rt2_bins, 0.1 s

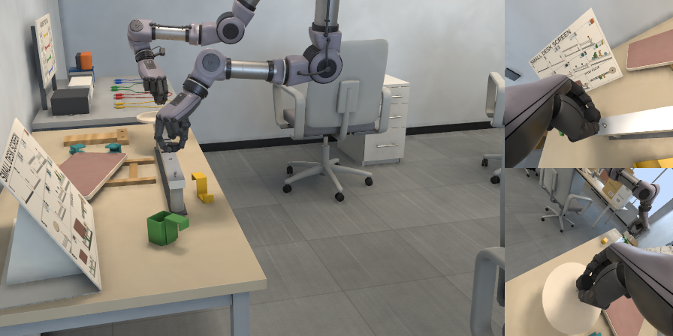R 479 -268 931, 0 0 -100, -40 91 0, 24, tips 15 27 124, 22 67 125, 5 64 125, -12 43 56, -28 41 51. L 442 271 931, 0 0 -100, -90 -43 0, 24, tips 15 -26 124, 22 -67 125, 5 -65 125, -12 -42 56, -28 -39 51. Base. Camera 451 1587 1336, -15 -93 -34, -99 16 -1

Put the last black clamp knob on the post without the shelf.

0 128 129 127 128 128 128 231 128 128 128 128 128 128 128 128 128 128 128 128 128 128 128 128 129 125 128 128 128 229 128 128 128 128 128 128 128 128 128 128 128 128 128 128 128 128 128 128
